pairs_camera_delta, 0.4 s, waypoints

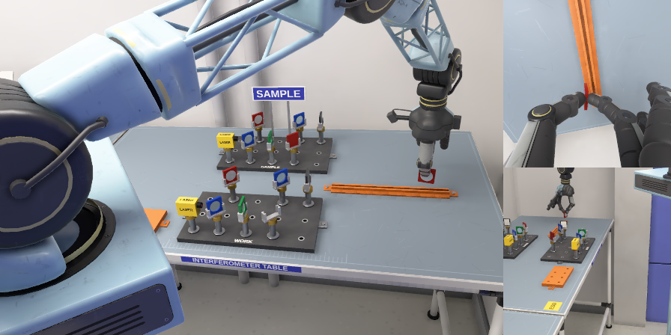R 451 -5 1152, 14 81 57, 43 -57 70, 0, tips 0 -14 175, 30 108 169, 0 9 178, -30 108 170. Base. Camera 737, -10 -85 -52

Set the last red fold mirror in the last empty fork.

position x=-61 y=+7 z=-19 rotation rx=+1.8 ry=+15.2 rz=+9.8 grip=-1 thumb thumb_x=+0 thumb_y=+11 thumb_z=-5 index index_x=+0 index_y=-11 index_z=+6 middle middle_x=+0 middle_y=-19 middle_z=-9 ring ring_x=+0 ring_y=-8 ring_z=+5 | base forward=+0 left=+0 turn_left=+0.0
